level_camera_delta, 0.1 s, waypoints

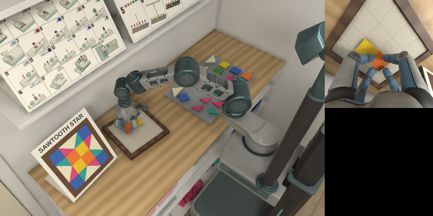R -177 1177 901, 0 100 0, -75 0 -66, 38, tips 0 -28 158, 28 0 158, 0 28 157, -29 0 158. Base. Camera 1229, 0 76 65, 100 1 0

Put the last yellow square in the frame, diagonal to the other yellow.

R536485532500500500508t500496500i503500500m500504500r497500500 B500500500
